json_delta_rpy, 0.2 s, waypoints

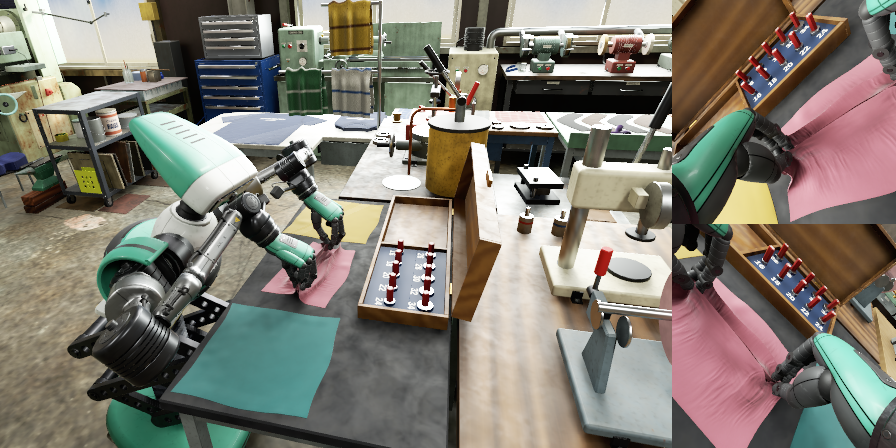R 464 -119 32, 1 0 -100, 100 9 1, 0, tips 14 37 125, 23 50 125, 7 52 126, -10 42 56, -22 42 51. L 495 61 32, 0 -1 -100, -97 26 -1, 0, tips 16 -48 121, 23 -57 126, 5 -55 125, -10 -43 56, -22 -42 51. Base. Camera 691 -884 606, -16 87 -47, 99 16 -3

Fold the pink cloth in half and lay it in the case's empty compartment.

{"right": {"position": {"x": 2.9, "y": 0.1, "z": 17.3}, "rotation": {"roll": 0.0, "pitch": -0.1, "yaw": 0.0}, "thumb": {"thumb_x": 6.4, "thumb_y": 44.0, "thumb_z": -24.9}, "index": {"index_x": -5.2, "index_y": -19.5, "index_z": -10.2}, "middle": {"middle_x": -3.0, "middle_y": -22.5, "middle_z": -13.8}, "ring": {"ring_x": -0.2, "ring_y": 0.3, "ring_z": -0.1}, "little": {"little_x": 0.5, "little_y": 0.0, "little_z": -0.1}}, "left": {"position": {"x": 1.4, "y": 0.1, "z": 16.5}, "thumb": {"thumb_x": 4.2, "thumb_y": -29.8, "thumb_z": -18.2}, "index": {"index_x": -3.6, "index_y": 23.1, "index_z": -10.8}, "middle": {"middle_x": -0.6, "middle_y": 17.9, "middle_z": -10.9}, "ring": {"ring_x": -0.1, "ring_y": -0.3, "ring_z": -0.1}, "little": {"little_x": 0.5, "little_y": 0.2, "little_z": 0.3}}, "base": {"forward": -0.1, "left": 0.0, "turn_left": 0.0}}
